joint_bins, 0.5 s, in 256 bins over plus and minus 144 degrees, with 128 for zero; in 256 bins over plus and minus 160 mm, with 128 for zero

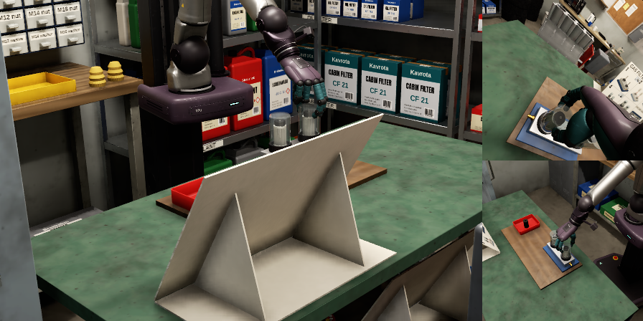R joints -11 15 -5 111 8 17 -8, 540 76 137, 0 0 -100, 99 14 0, 43, tips 15 17 124, 24 75 125, 7 76 125, -10 41 57, -22 41 51. Torso joints 639. Base. Camera 1926 -962 629, -81 49 -34, 53 85 -3

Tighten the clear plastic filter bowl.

101 134 105 124 107 141 181 76 128 128 128 128 128 128 128 128 128 128 129 127 128 128 128 128 128 128 128
